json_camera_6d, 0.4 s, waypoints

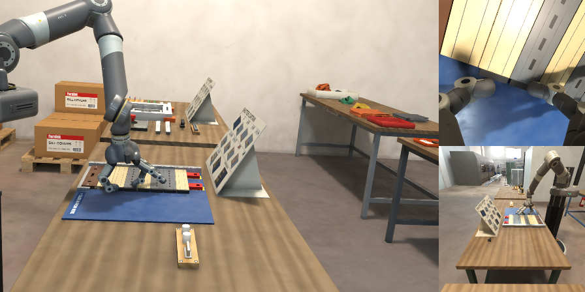R -319 142 1569, -1 91 42, 89 -19 42, 43, tips 0 -35 158, 30 125 157, 0 32 160, -30 124 157. Base. Camera 541, 9 -97 -23
{"arm": {"position": [-0.319, 0.142, 1.569], "rotation": [-0.465, -0.373, 0.803, 0.885, -0.191, 0.424], "gripper": 0.043, "thumb": [0.000, -0.035, 0.158], "index": [0.030, 0.125, 0.157], "middle": [0.000, 0.032, 0.160], "ring": [-0.030, 0.124, 0.157]}, "base": [0.000, 0.000, 0.000]}

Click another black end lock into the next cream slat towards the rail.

{"arm": {"position": [-0.319, 0.139, 1.569], "rotation": [-0.460, -0.379, 0.803, 0.888, -0.191, 0.418], "gripper": 0.035, "thumb": [0.000, -0.028, 0.158], "index": [0.030, 0.124, 0.157], "middle": [0.000, 0.027, 0.160], "ring": [-0.030, 0.124, 0.157]}, "base": [0.000, 0.000, 0.000]}
